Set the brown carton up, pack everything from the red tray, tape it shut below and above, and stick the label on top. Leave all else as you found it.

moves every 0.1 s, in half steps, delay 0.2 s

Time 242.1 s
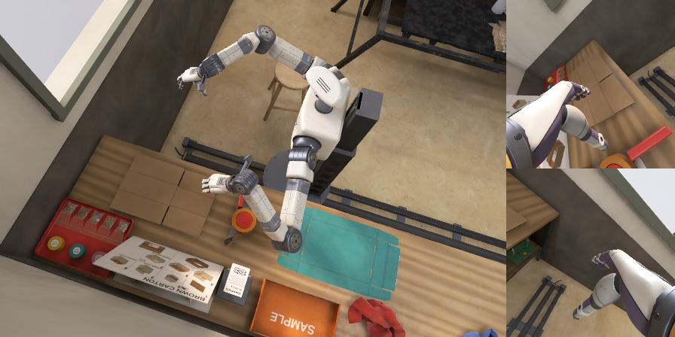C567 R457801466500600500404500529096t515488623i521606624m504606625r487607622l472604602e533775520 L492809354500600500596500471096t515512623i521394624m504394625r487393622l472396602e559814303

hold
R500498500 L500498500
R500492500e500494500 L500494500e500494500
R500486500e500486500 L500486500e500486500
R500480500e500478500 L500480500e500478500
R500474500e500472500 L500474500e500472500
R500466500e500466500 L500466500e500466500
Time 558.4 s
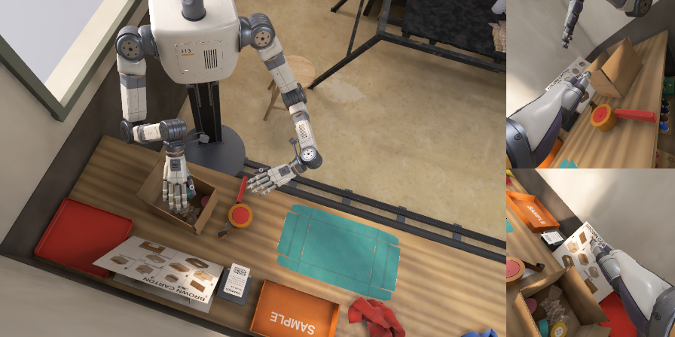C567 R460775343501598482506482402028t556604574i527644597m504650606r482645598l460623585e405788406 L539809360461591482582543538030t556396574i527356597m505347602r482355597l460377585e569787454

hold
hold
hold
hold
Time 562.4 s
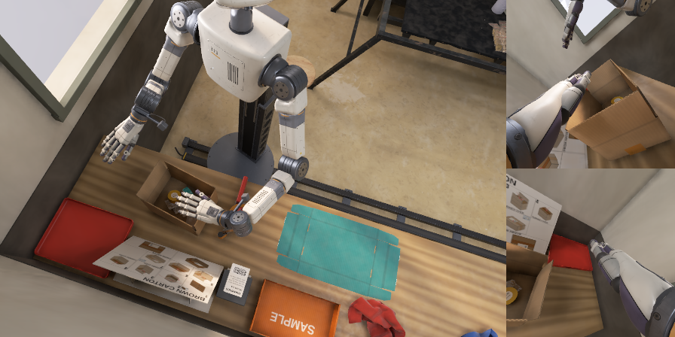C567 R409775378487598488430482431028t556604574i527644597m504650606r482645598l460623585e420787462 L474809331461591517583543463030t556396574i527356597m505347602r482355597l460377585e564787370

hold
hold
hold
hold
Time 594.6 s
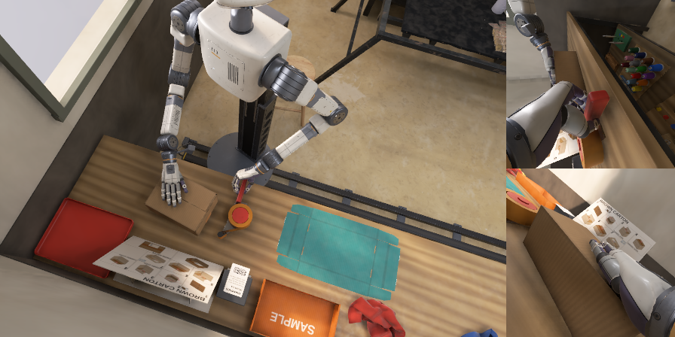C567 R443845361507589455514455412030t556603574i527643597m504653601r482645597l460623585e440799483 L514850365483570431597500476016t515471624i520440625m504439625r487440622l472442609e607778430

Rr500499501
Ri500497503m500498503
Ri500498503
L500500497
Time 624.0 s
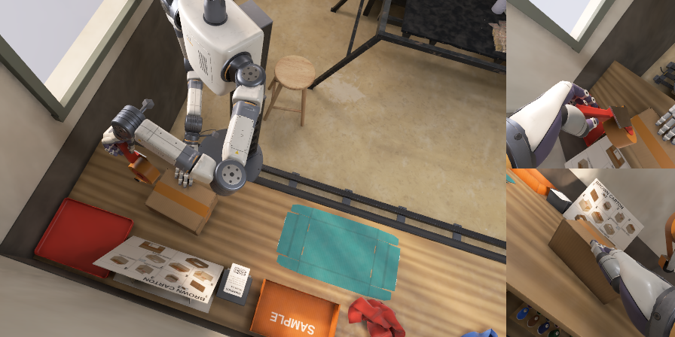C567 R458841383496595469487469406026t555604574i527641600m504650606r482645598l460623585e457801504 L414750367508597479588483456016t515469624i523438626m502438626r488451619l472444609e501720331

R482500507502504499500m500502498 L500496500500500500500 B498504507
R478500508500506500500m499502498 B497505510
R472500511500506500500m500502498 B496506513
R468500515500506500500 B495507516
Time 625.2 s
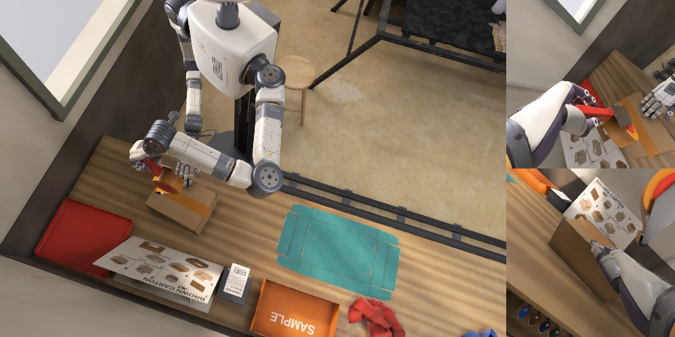C567 R458841383496595470487469406029t555604574i527641600m504654602r482645598l460623585e456801503 L440750353511597481594483469016t516470624i525439626m503439626r488449621l472444609e532721330

R456500525500508500500 Li494527487 B496510520
R460500521500508500500e483492520 B496509519
R462500520500508500500 B496508518
R468500517500506500500 B497508515
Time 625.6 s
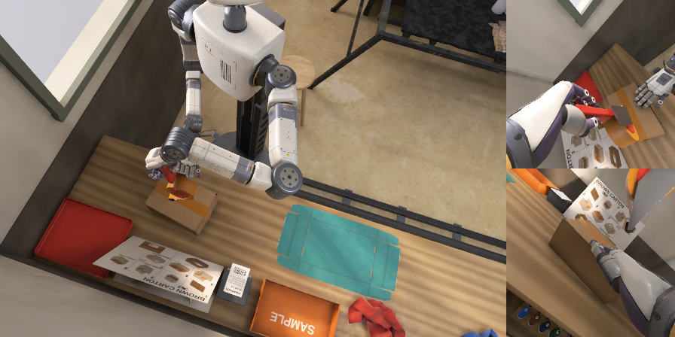C567 R458841383496595470487469406029t555604574i527641600m504654602r482645598l460623585e454800503 L452750347512598482595483475016t516470624i523439626m503439626r488449621l472444609e545720330

R475500517500504500500 B497507512
R478500511500504500500 B497505510
R485500510 B499503508
R490500506500502500500 B500502505
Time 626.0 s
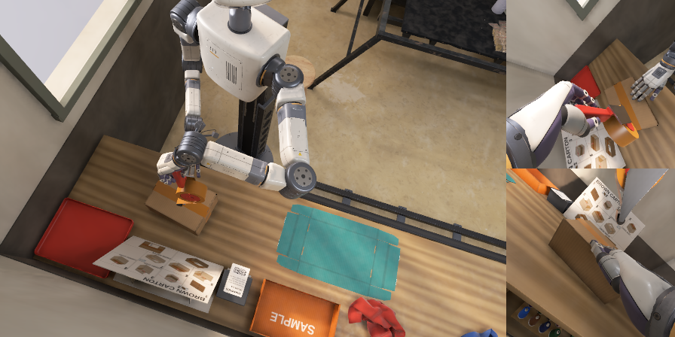C567 R459841383496595470487469406029t555604574i527641600m504654602r482645598l460623585e453799503 L460750344513598482596483479016t517470624i522438626m503440625r488449620l472444609e554720331

hold
hold
hold
hold
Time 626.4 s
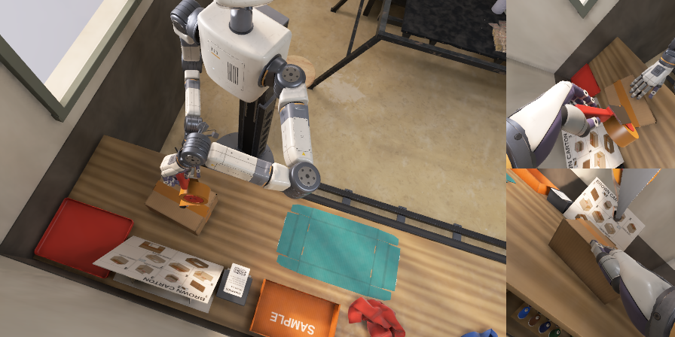C567 R458841383496595470487469406029t555604574i527641600m504654602r482645598l460623585e453798503 L462750343513597482596483479016t517470624i522438626m503440625r488449620l472444609e555720331

hold
hold
R500492500 L521500497496500501500
R500484500 L547504494493498504500
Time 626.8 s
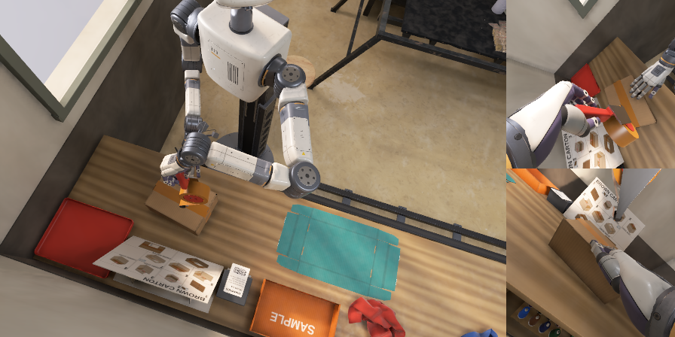C567 R458841383496595470487469406029t555604574i527641600m504654602r482645598l460623585e453798503 L462750343513597482596483479016t517470624i522438626m503440625r488449620l472444609e555720331

R501486502 L579508487490498506500
R503492500 L600512485488498508500
L609514483487498509500
L606514482485498507500t504463483i497528486m502513494
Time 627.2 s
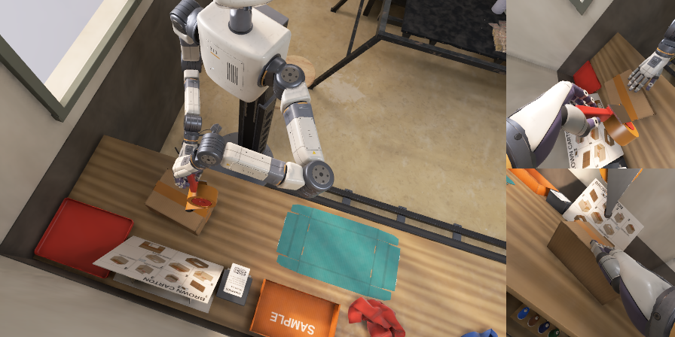C567 R458839383496595470487469406029t555604574i527641600m504654602r482645598l460623585e453798503 L476752341509597475597486482016t517470624i522438626m503440625r488449620l472444609e573722334

L600516485485498507500
L599522486485498507500
L580542489485496510500
L562566492484496512500i497528486r500501499
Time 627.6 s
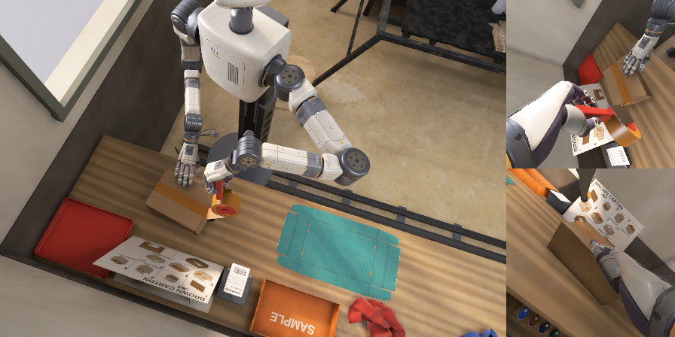C567 R458839383496595470487469406029t555604574i527641600m504654602r482645598l460623585e453798503 L498756337503594465598491484016t517470624i523439626m504440625r488448621l472444609e601720347

L547584494482496510500
Ri500500499 L537590494482498510500
L527586498485498507500
L520580501490500506500
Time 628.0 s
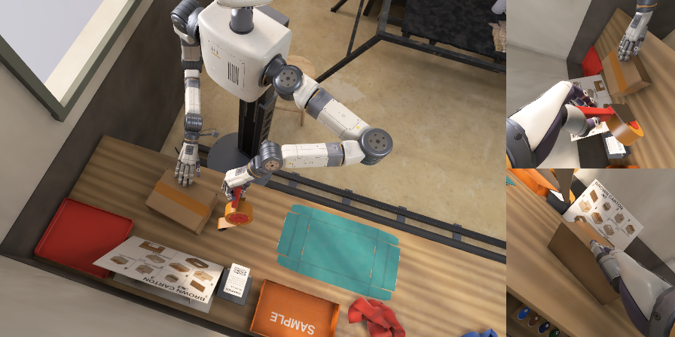C567 R458839383496595470487469406028t555604574i527641600m504654602r482645598l460623585e453798503 L510773335497589454599497488016t517470624i521439626m504441625r488449620l472444609e615716361

Ri500504495 L511574506490500503500t502463482i499527487m501511494r501502499
L507570515489500502500
L507562526483500502500
L507554536477500501500
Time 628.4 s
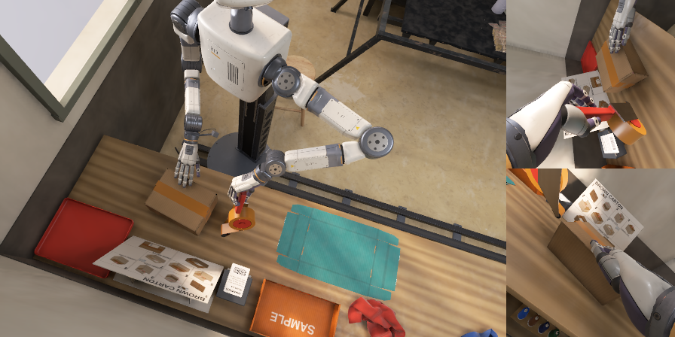C567 R458839383496595470487469406028t555604574i526640601m504654602r482645598l460623585e453798503 L513790336494585448599500489016t518470624i522439626m504441625r488448620l472444609e615717361

L505548546473500502500
L504548554471502504500
L504550557477502504500
L504554554487500503500e473552484
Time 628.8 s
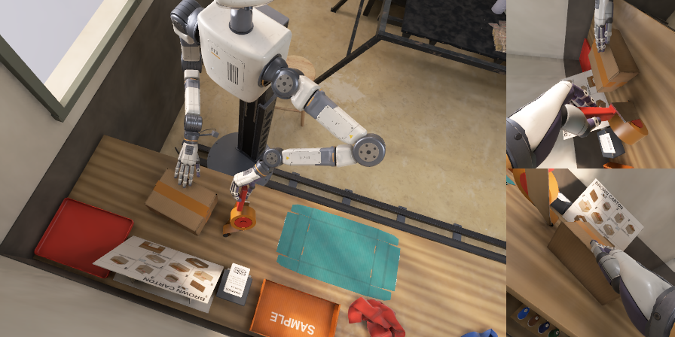C567 R458839383496595470487469406028t555604574i526640601m504654602r482645598l460623585e453798503 L514801345493575434599499488016t518471624i522439625m505441625r488449620l472444609e612724358

R500500500 L505562546493500501500e470552484
L503566537t500462482i498528486m500509496
L504572536
L506574532
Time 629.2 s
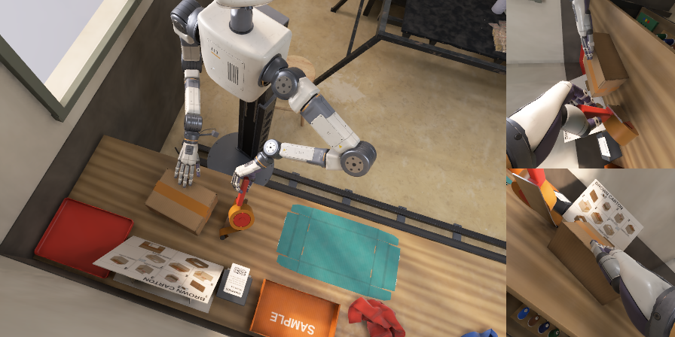C567 R458839383496595470487469406028t555604574i526640601m504654602r482645598l460623585e453798503 L515814355492570429599500488016t520471624i521439625m504442623r489451619l472444609e607736355

L507574526503500497500t498462482i501527487
L505578522
L503578516t497462482r500498501
L503576513
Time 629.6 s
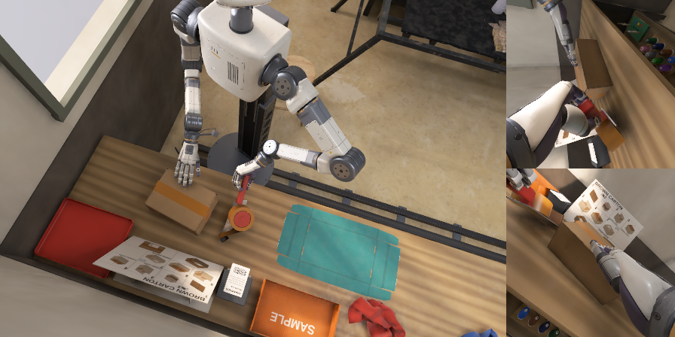C567 R458838383496595469487469406028t555604574i526641601m504654602r482645598l460623585e453798503 L516830361491570429599501488016t520470624i518439625m504441624r489453618l472444609e602747356

L502568511t496462482m501510496r499495503
L502554509e477532504
L501542504e480524501
L501532502e487516500
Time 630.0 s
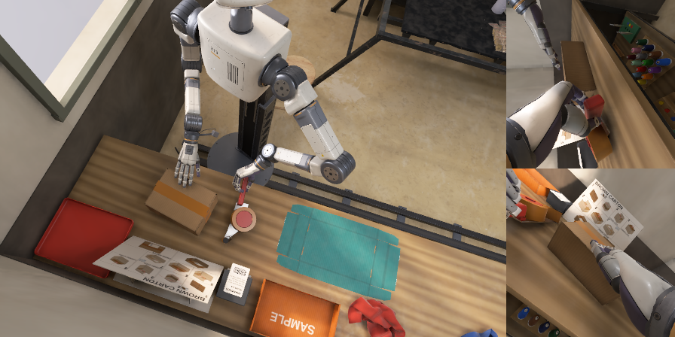C567 R458839383496595470487469406028t555604574i526641601m504654602r482645598l460623585e453798503 L516844364491570429599500488016t518471624i518440625m504440624r488453617l472444609e597757357

L501520502t497462482m501512495r500494504
hold
Li502525488r499493505
hold
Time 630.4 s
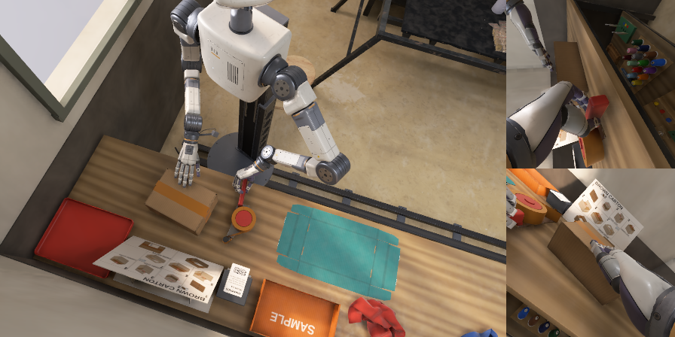C567 R458839383496595470487469406028t555604574i526641601m504654602r482645598l460623585e453798503 L516849365492570429599499488016t517471624i518440625m506440625r489453617l472444609e595759358

hold
L499500498501500502500t498479493i501513495m499506497r500496502
Lt500501500i499500500m500501500r501500500
Lt500502500i499498500m500498500r500498500l500498500
Lt500504500i499496500m501496500r500496500l500495500
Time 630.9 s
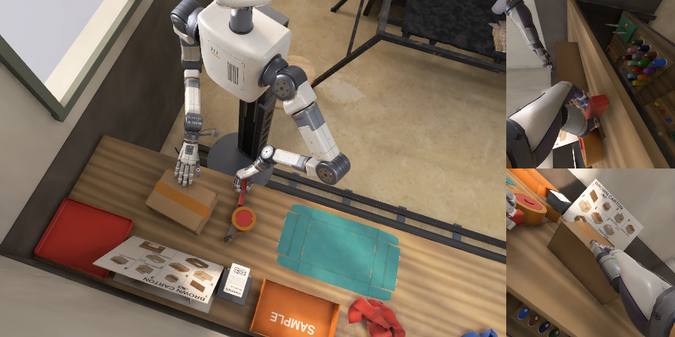C567 R458839383496595470487469406028t555604574i526641601m504654602r482645598l460623585e453798503 L516849365491570429599500488018t517471624i519439625m505439625r489452617l472444609e595760358

Lt499508500i500490500m500490500r499486502l499486500
Lt499514500i501485500m499489500r499476504l500482500
Lt499509500i501488500m499489500r499479504
Lt499504500i501493500m499494500r500484503l501490499
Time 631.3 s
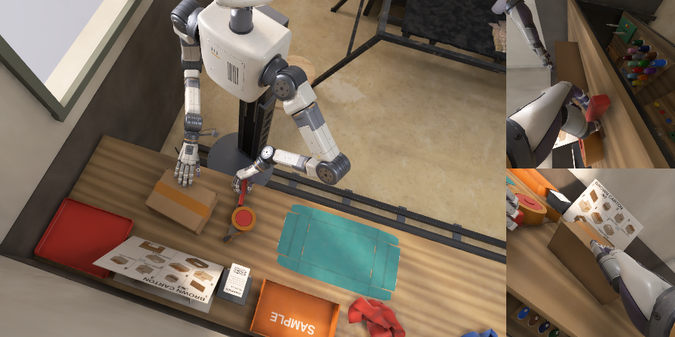C567 R458839383496595470487469406028t555604574i526641601m504654602r482645598l460623585e453798503 L516849364491570429599500488035t516480625i518430625m506430626r488440619l471431610e595759358

Lt499499500i502498500
Lr500496500
Ll500499500
Lt500499500
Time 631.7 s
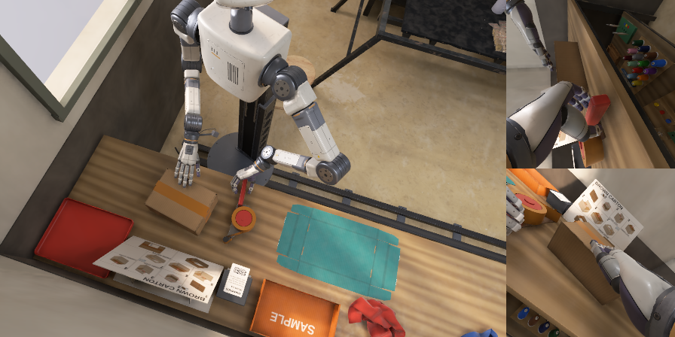C567 R458839383496595470487469406028t555604574i526641600m504654602r482645598l460623585e453798503 L516849364491570429599500488045t515484625i521424625m505424626r488424621l472422609e595759358

L500492500
L500480500
L503458497
L507436496
L516420494500504500500
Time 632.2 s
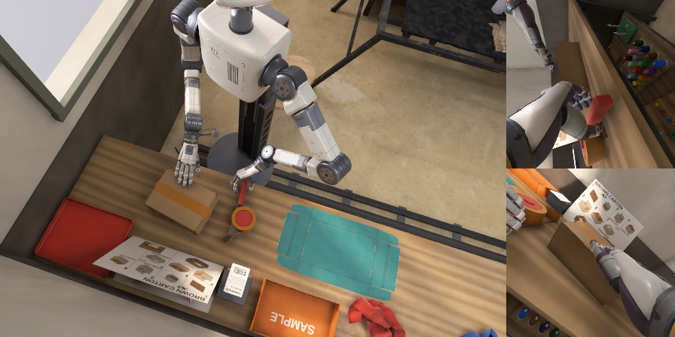C567 R458839383496595470487469406028t555604574i526641600m504654602r482645598l460623585e453798503 L516846365491570430599500488044t515483625i521424625m505424626r488423621l472421609e597757357

L531414490500508500500
L535424486500510500500
L529442488500508500500
L518466493500504500500
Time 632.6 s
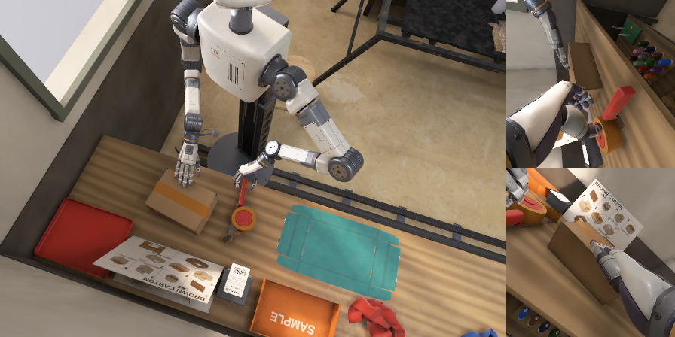C567 R458839383496595470487469406028t555604574i526641600m504654602r482645598l460623585e453798503 L521829363489571430599500484044t515483625i521424625m505424626r488423621l472421609e607740357

hold
hold
hold
L500500500
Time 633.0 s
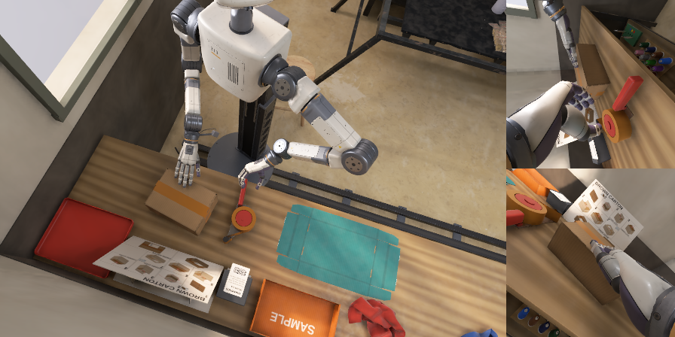C567 R458839383496595470487469406028t555604574i526641600m504654602r482645598l460623585e453798503 L524822362487571430598500481044t515483625i521424625m505424626r488423621l472421609e610735358

hold
hold
L498500501
hold
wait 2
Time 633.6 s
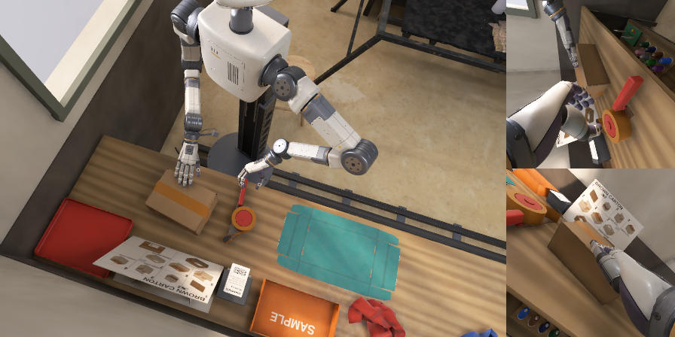C567 R458839383496595470487469406029t555604574i526641600m504654602r482645598l460623585e453798503 L523822362487571430598500482044t515483625i521424625m505424626r488423621l472421609e610735358

Lt500501500i500499500m499500499
Lt500507501i499491502m500510495r500506498l501501500
Lt500517501i497481501m500523480r501522488l503515497
Lt500525499i495478499m502530462r502533468l506536481
Lt500523498i495480497m502522457r502529453l506537463
Lm502510470r502516461l504523459
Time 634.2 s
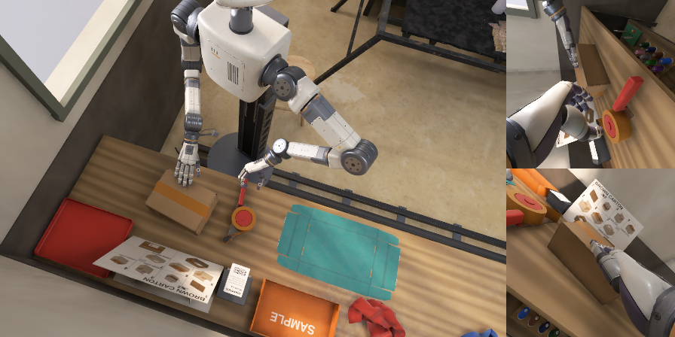C567 R458839383496595470487469406029t555604574i526641600m504654602r482645598l460623585e453798503 L523822362487571430598500482056t515498626i518406627m504447606r488445608l474438605e610735358

Lr501504480l501506469
Lm500500495
Lr500499495l500500494
hold
